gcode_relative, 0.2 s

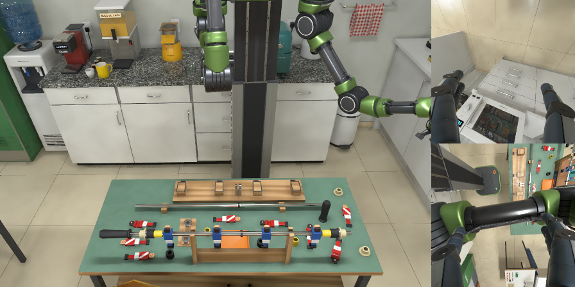R 274 -207 1563, 0 0 -100, 100 0 0, 126, tips 0 -75 146, 12 74 147, -12 74 147. L 533 683 1124, 33 34 -88, -94 6 -33, 126, tips 0 75 145, 12 -74 147, -12 -74 147. Base. Camera 1533 -208 2022, -78 -1 -62, 2 100 -3

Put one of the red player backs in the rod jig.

T1 G91 G1 X-0.8 Y1.4 Z0.3
T2 G91 G1 X-0.7 Y1.1 Z-0.3
M100 (base) 39.4 -41.9 -0.8
